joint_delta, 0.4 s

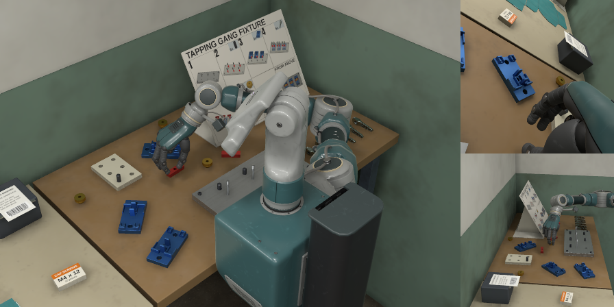R joints 73 53 -70 96 105 -62 -40, 549 -118 85, 3 8 -100, 26 96 9, 23, tips 15 28 124, 24 66 125, 6 66 125, -10 41 66, -21 39 60. Torso joints 599. Base. Camera -507 644 1159, 57 -53 -62, -68 -73 0

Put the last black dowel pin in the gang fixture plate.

R543310475276481486463501t500499500i500501500m500500500r500500500l500500500 B500500500
